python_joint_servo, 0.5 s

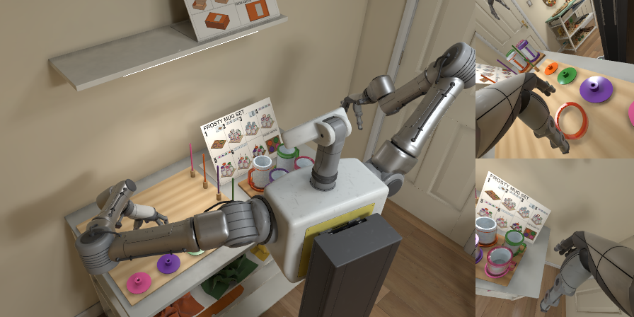R joints -3 145 -31 131 46 -3 88, 489 -464 387, 0 0 -100, 100 0 0, 104, tips 9 -10 133, 25 112 135, 7 113 135, -11 113 131. L joints 31 76 -46 98 116 -65 -81, 503 415 95, 0 -1 -100, 8 100 -1, 104, tips 9 10 133, 26 -112 135, 7 -113 136, -11 -44 71. Torso joints 811. Base. Camera -547 536 1320, 69 -33 -64, -42 -91 1
right.servo_j([-0.056, 2.536, -0.542, 2.292, 0.803, -0.046, 1.539])
right.gripper.move(0.104)
right.move_thumb(0.009, -0.010, 0.133)
right.move_index(0.025, 0.112, 0.135)
right.move_middle(0.007, 0.113, 0.135)
right.move_ring(-0.011, 0.113, 0.131)
left.servo_j([0.546, 1.320, -0.809, 1.712, 2.020, -1.138, -1.412])
left.gripper.move(0.104)
left.move_thumb(0.009, 0.010, 0.133)
left.move_index(0.026, -0.112, 0.135)
left.move_middle(0.007, -0.113, 0.136)
left.move_ring(-0.011, -0.044, 0.071)
torso.move(0.811)
base.move(0.000, 0.000, 0.000)

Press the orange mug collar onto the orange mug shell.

right.servo_j([-0.055, 2.534, -0.542, 2.292, 0.802, -0.047, 1.538])
left.servo_j([0.525, 1.246, -0.853, 1.630, 1.983, -1.103, -1.474])
left.move_thumb(0.008, 0.010, 0.133)
left.move_index(0.025, -0.112, 0.135)
left.move_middle(0.007, -0.113, 0.135)
left.move_ring(-0.011, -0.043, 0.071)
